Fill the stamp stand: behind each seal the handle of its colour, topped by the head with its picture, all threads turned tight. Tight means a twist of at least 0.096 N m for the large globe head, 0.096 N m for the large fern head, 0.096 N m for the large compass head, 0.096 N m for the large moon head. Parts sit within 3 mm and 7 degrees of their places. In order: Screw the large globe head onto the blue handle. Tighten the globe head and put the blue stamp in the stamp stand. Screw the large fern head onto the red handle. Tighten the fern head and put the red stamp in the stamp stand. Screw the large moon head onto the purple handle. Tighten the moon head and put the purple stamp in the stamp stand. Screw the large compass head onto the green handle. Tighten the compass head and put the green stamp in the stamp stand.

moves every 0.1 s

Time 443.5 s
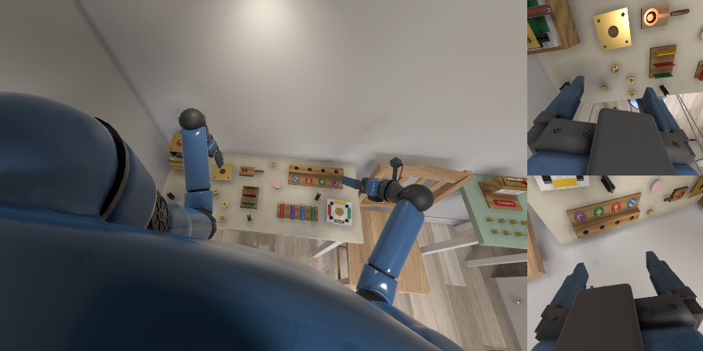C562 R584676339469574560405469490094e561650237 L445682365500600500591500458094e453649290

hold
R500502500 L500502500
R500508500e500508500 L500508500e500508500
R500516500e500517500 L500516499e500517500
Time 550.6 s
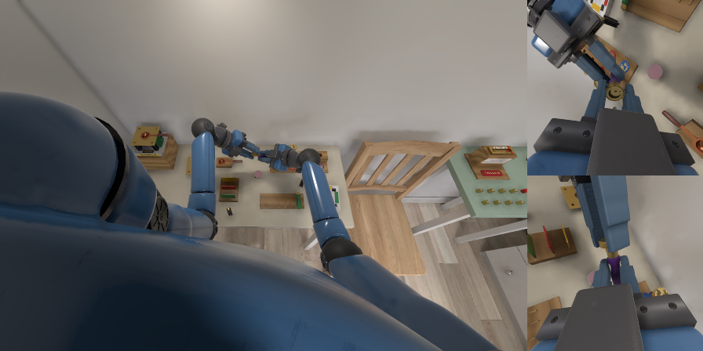C562 R498684371431558544527465590019e550640267 L493677370573568504433572482029e457649288

B510459446
B508467457
B504481473
hold
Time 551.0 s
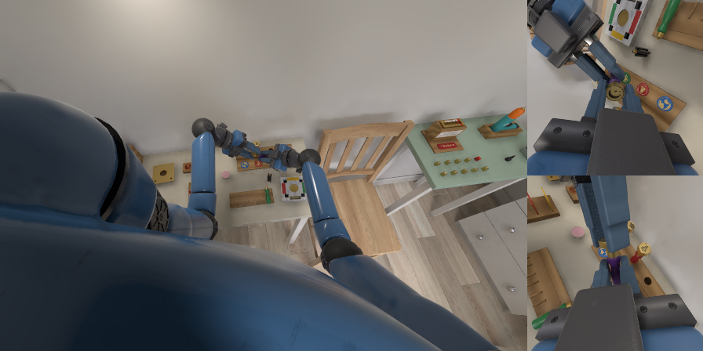C562 R496684372430557544528465590019e544640268 L491677371572570504432571482029e450649289

hold
hold
hold
hold
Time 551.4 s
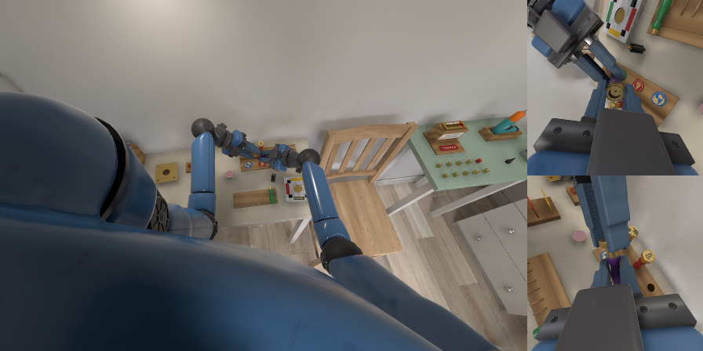C562 R498684371431558544528465590019e549640267 L493677370573569504433572482029e455649288

hold
hold
hold
hold
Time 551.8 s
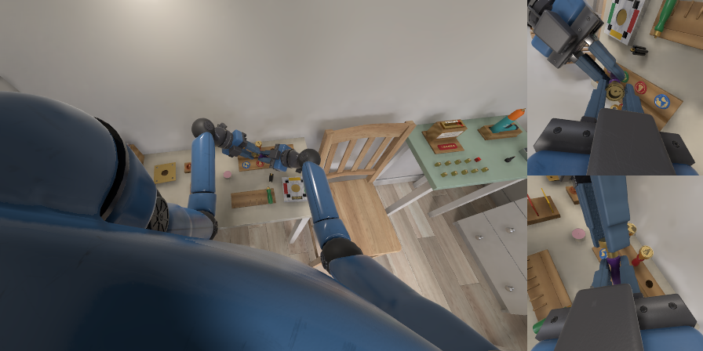C562 R497684372431557544528465590019e547640267 L492677371572569504433572482029e454649289

hold
R501500500500500500520 L501500500500500500500
hold
hold
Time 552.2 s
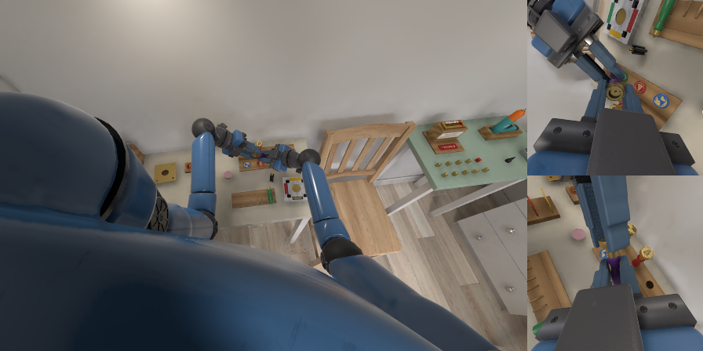C562 R497684372431557544528465590019e547640267 L492677370572569504433572482029e454649289

hold
hold
hold
R501497499
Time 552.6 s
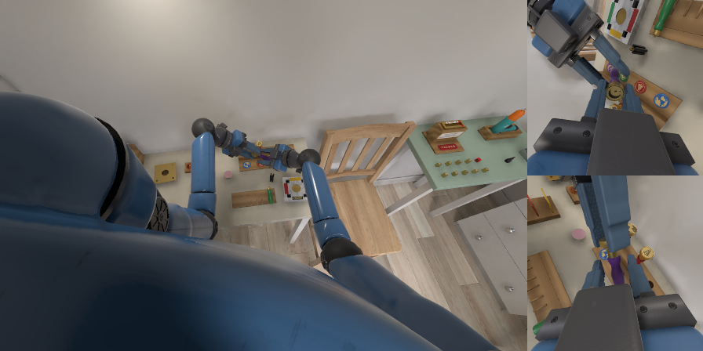C562 R497684371431558544528465590039e548640267 L492677371572569504433572482029e454649289

R507493496
R512490491499500500500
R515489487498500500500 L500499499
R513493483493502499500 L501499500499499501500
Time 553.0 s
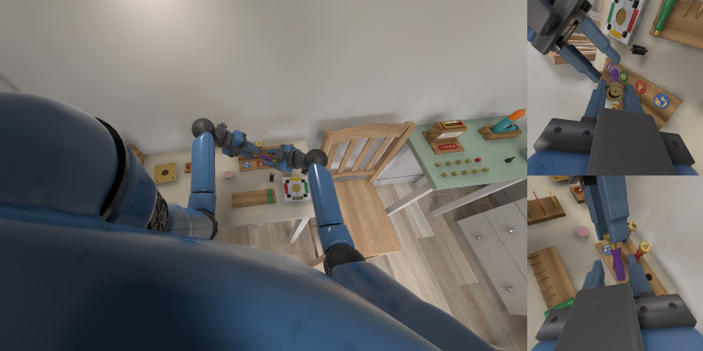C562 R502680367431559542528468590039e549642263 L492677370572569504433571482029e454649289

R503503479485504498500 L506499504497497502500
R494512475479505497500 L513498509494493505500
R491515473477506497500 L522497516489488509500
R493513476479506496500 L530495520486483512500
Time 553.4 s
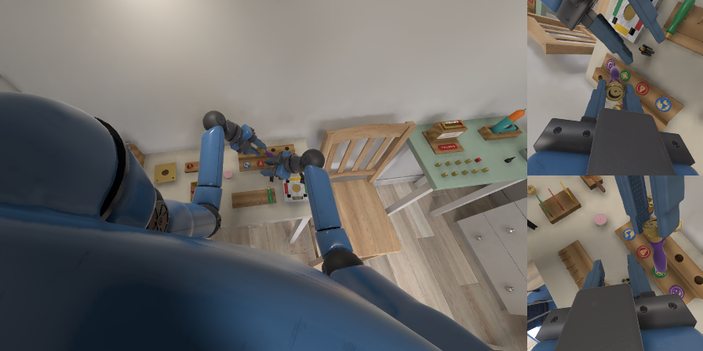C562 R501684358436571530534492594039e548643261 L498677374566575504430563467029e456648293

R495510482485505497500 L536494520485480515500
R497505490492503498500 L539495518486478516500
R499502495496501499500 L541497516487476517500
L539498518488475519500
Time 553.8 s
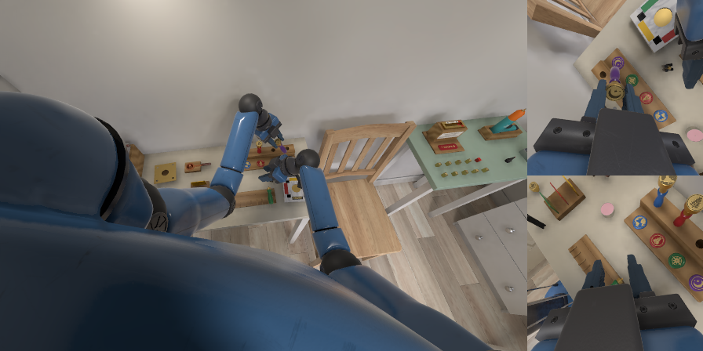C562 R499687352440577521539505592039e547643261 L517675383540592504436531430029e466643306

L533497525490475522500
L525497529491476523500
L516498528494481521500
L508504521496487516500
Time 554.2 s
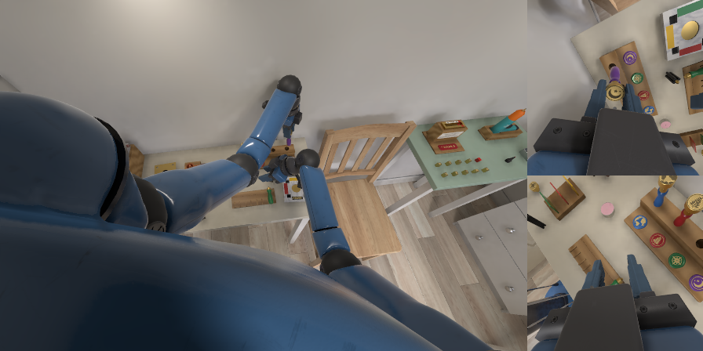C562 R499687352440577521539505592039e546643261 L526675394510599501454506411029e483627323

L503515511498492510500
L500522504500496505500
L499519501
L499512499
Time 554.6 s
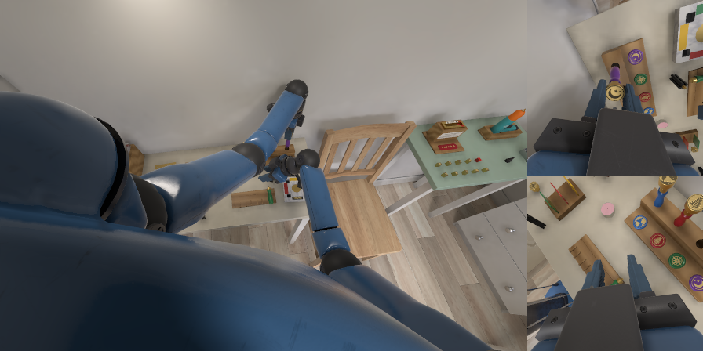C562 R499687352440577521539505592039e547643261 L528682397500600500461500408029e488621328

L499506499
hold
L500499500
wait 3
R500499500 L501500500
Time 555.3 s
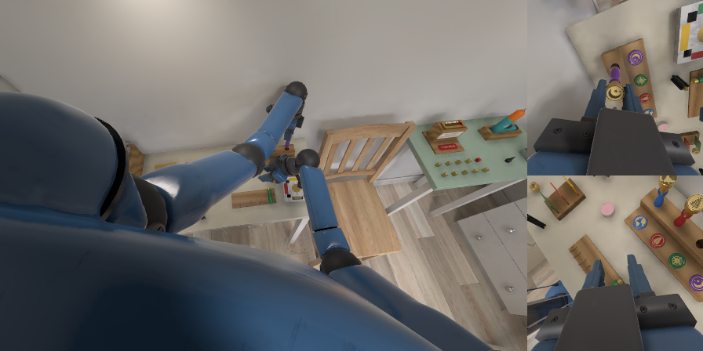C562 R499687352440577521539505592039e547643261 L527684397500600500461500408029e488622327

hold
L501499500
R501500500
hold
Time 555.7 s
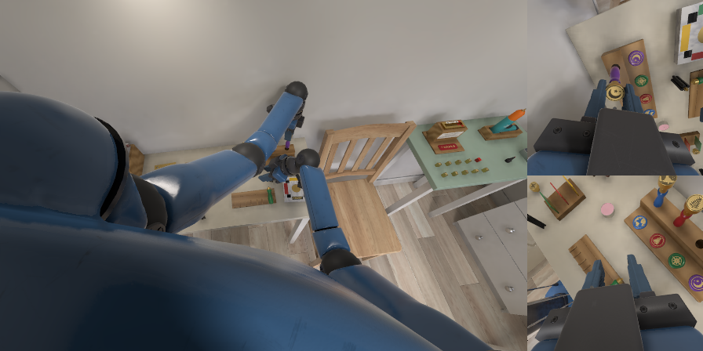C562 R499687352440577521539505592039e547643261 L528684397500600500461500408029e488621328

hold
L500501499499500500500
L500504499498500500500
L500505500
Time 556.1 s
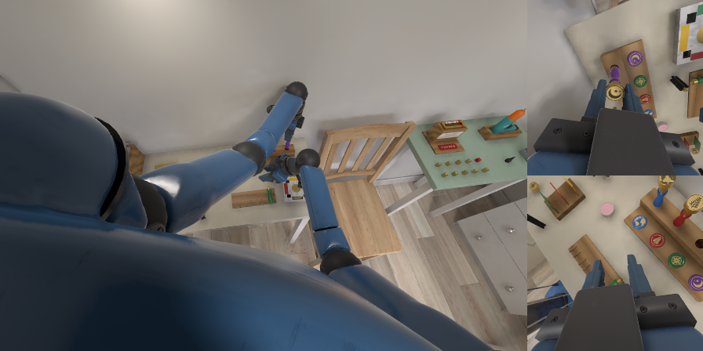C562 R499687352440577521539505592039e547643261 L528685397500600499461499408029e488620328

L500504501
L500504500
L500505500
L500505499
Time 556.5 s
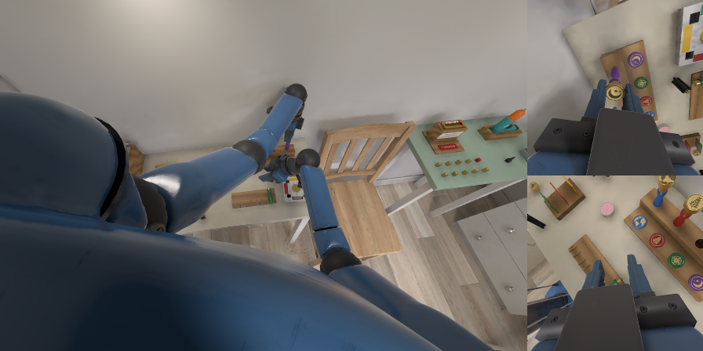C562 R499687352440577521539505592039e547643261 L528687397500600499461499408029e489620329

L499505499
L499505499
L500505500
L500505500
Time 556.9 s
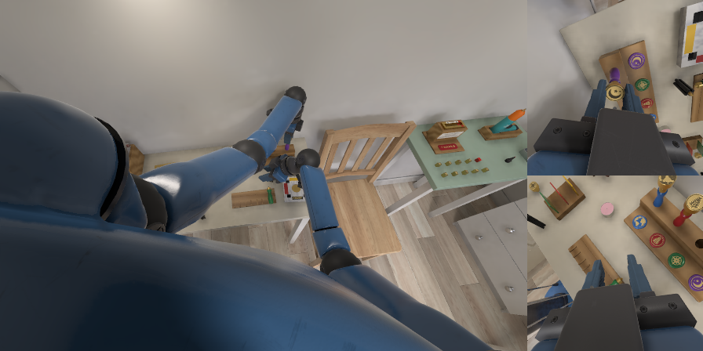C562 R499687352440577521539505592039e547643261 L528690397500600499461499408029e489620329

L500505500
L500505500
L500504500
L500504499
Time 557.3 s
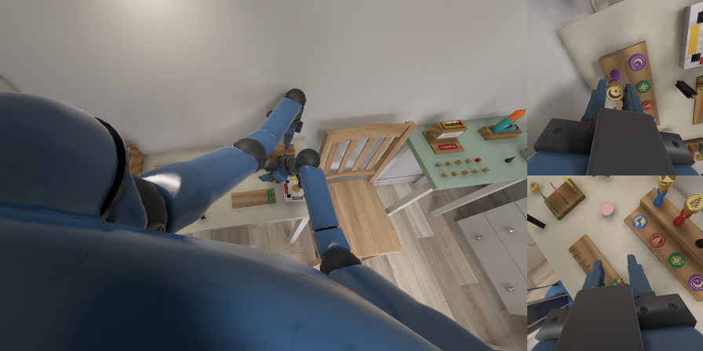C562 R499687352440577521539505592039e547643261 L528692397500600498461499408029e489619330

hold
hold
L500499500500500500517
hold
hold
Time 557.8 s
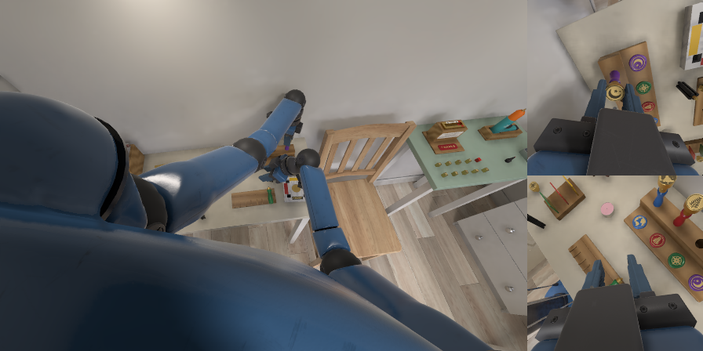C562 R499687352440577521539505592039e547643261 L528693397500600499461499408033e489619330

hold
hold
hold
hold
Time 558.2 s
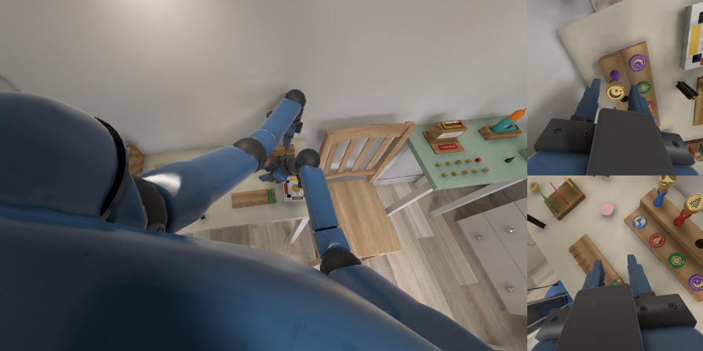C562 R499687352440577521539505592039e547643261 L528693397500600499461499408046e489619330

hold
hold
hold
hold
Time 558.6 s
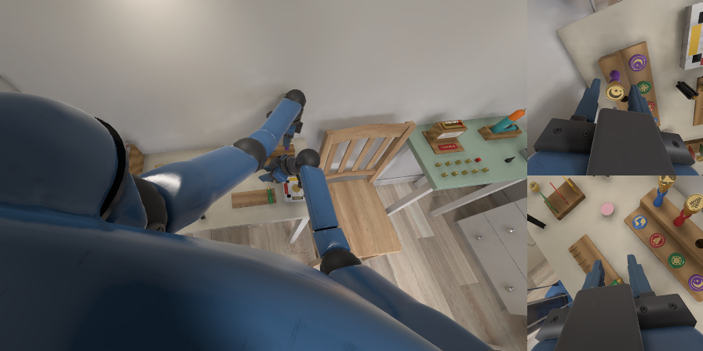C562 R499687352440577521539505592039e547643261 L528693397500600499461499408046e489619330

hold
L500492500
L499483500500499500500
L494479498503493502500
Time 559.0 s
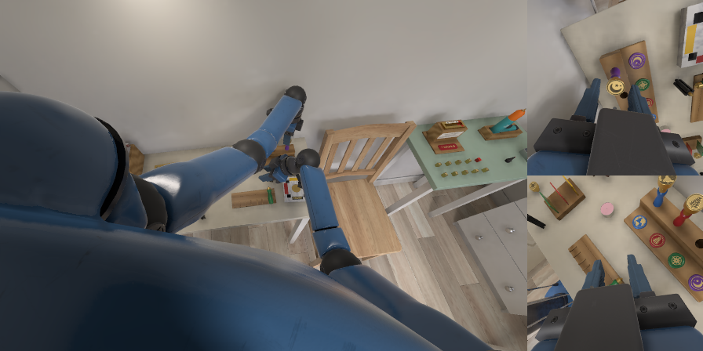C562 R499687352440577521539505592039e547643261 L527688397500600499463499407046e489620329

L487480496506486505500
R499500497498501500500 L476487493511476508500
R498502495496502499500 L466496490515467508500
R496505492493505497500 L459501487517462506500
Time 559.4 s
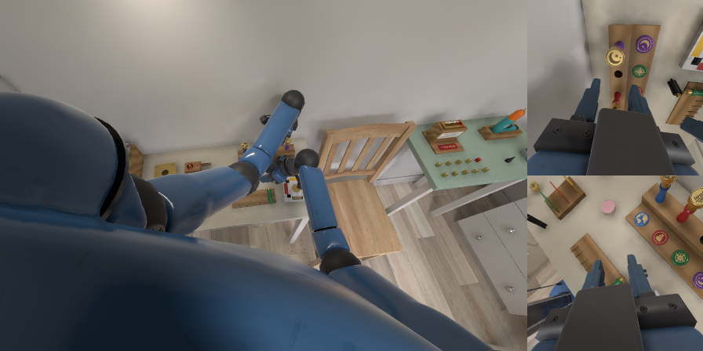C562 R499687351441578520540508591039e546643261 L518684395489599513495512401046e484631318

R494509489489508495500 L454502486517461503500
R494515489487511493500 L450502485516462500500
R494519490486514490500 L447502483515463497500
R498519491486517488500 L445503481513464494500
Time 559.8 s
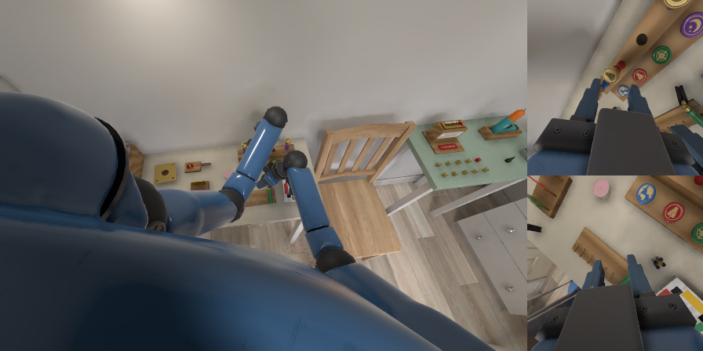C562 R496695346455588512559520578039e543642261 L493684387477593527555536425046e473643303

R502517491487519487500 L444504480511465490500
R507515491488520487500 L444505479507467487500
R511512493490521487500 L445506478504469484500
R513510497493522488500 L447506477503469482500
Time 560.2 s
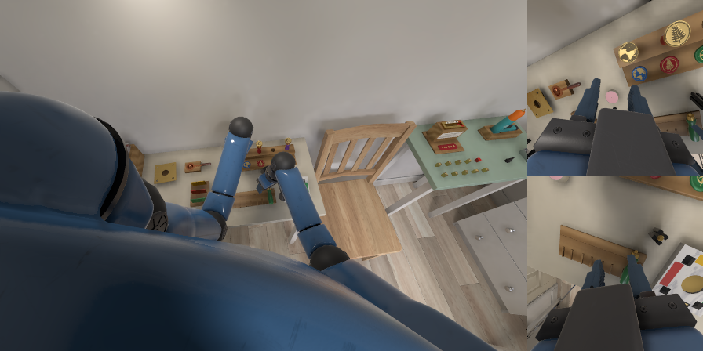C562 R499700343473596508581518556039e540641263 L471686379482595527587528460046e461649289

R513510499495523488500 L448505477502469480500
R512509499496521489500 L449503476501469480500
R509508499498518491500 L450502474500468481500
R506506498499515493500 L451501472499465483500
